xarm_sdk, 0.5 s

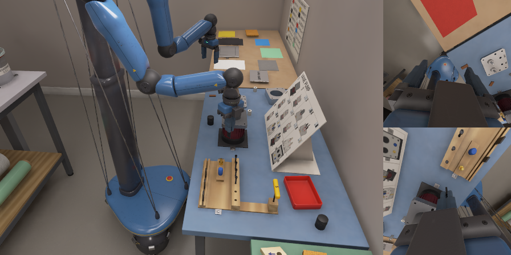R 532 -107 981, 0 -1 -100, -59 -80 1, 4. L 239 516 1002, 0 0 -100, 88 -47 0, 94. Base. Camera 742 -1010 1650, -31 75 -59, 93 37 -3
right.set_servo_cartesian([532.5, -107.4, 980.7, 179.7, -0.2, -36.4])
right.set_gripper_position(40)
left.set_servo_cartesian([239.2, 516.2, 1002.3, -180.0, 0.0, 62.0])
left.set_gripper_position(850)
base.move(0.0, 0.0, 0.0)

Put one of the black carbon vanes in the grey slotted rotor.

right.set_servo_cartesian([560.5, -9.6, 1036.1, 179.7, 0.0, 2.5])
right.set_gripper_position(55)
left.set_servo_cartesian([239.0, 516.1, 1002.4, -180.0, 0.0, 62.0])
base.move(0.0, 0.1, 0.0)
